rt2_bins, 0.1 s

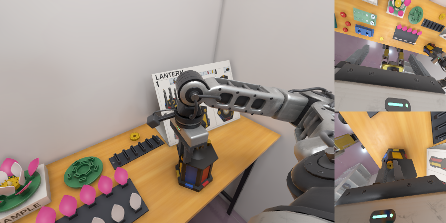R 313 -285 132, 0 0 -100, 96 -28 0, 18. L 400 141 469, 0 0 -100, 0 -100 0, 110. Base. Camera 109 -55 482, 65 -53 -55, -63 -78 0

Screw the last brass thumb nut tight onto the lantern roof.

0 128 128 128 128 128 126 191 128 128 128 128 128 128 0 128 128 128
